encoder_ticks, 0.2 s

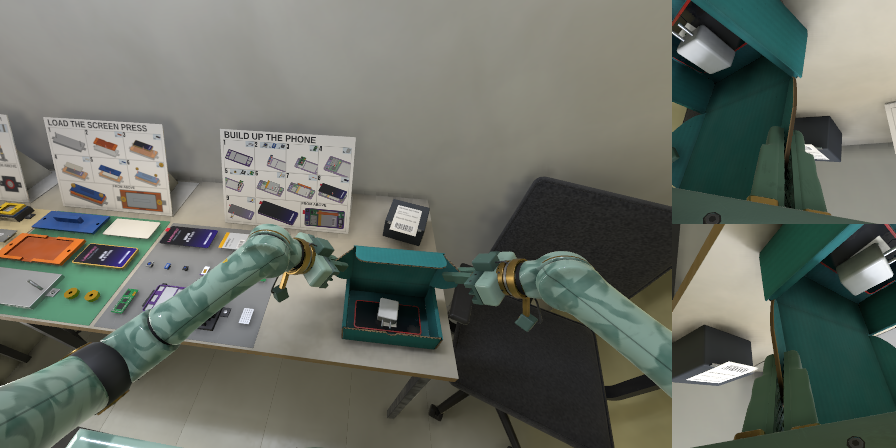R joints 26 50 -38 107 80 -57 -3, 483 -198 145, 45 55 -71, -78 63 -1, 3. L joints 27 26 -42 108 59 -72 15, 478 48 145, 44 -56 -70, 79 62 1, 3. Torso joints 411. Base. Camera 123 11 649, 69 9 -72, 13 -99 0
2344,2615,1612,3266,2958,1401,2008,3,2359,2338,1575,3272,2723,1226,2214,3,411,0,0,2048

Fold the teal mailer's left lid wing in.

2276,2580,1645,3348,2727,1371,2288,5,2301,2272,1591,3316,2547,1153,2408,5,410,0,0,2048
